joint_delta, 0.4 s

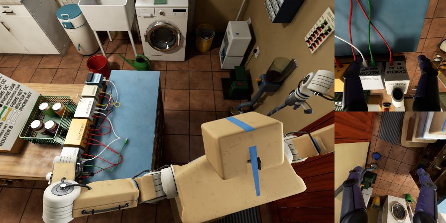R joints 11 131 7 129 -73 42 44, 227 -438 266, 0 0 -100, 0 100 0, 126, tips 0 -74 146, 0 74 147. L joints 4 123 -45 104 -42 12 81, 204 666 105, 6 18 -98, -95 31 0, 126, tips 0 74 146, 0 -74 147. Torso joints 567. Base. Camera -54 227 1077, 47 -9 -88, -24 -97 -3

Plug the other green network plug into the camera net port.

L500504507527510483467473t500484499i500520499 B500500500
